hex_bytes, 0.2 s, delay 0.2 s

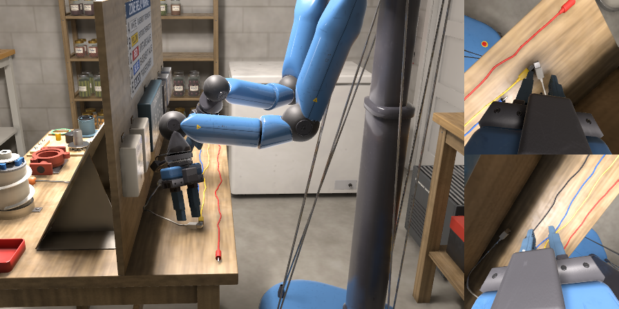R -117 506 1428, -33 89 31, 69 0 73, 29. L -106 565 1084, 17 92 -34, -76 -10 -65, 34. Base. Camera 601, 0 35 94, 100 -1 0

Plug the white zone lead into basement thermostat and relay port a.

800800800800800800B0A82D7DF864800800800A4A800800800
